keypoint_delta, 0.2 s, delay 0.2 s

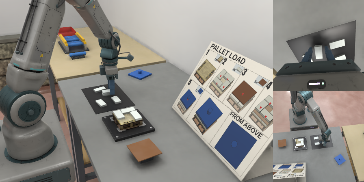R -113 526 1040, -1 100 0, 23 0 -97, 43. Base. Camera 552, 0 46 89, 100 0 0

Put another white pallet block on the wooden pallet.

R501495499505500476494500523 B500500500
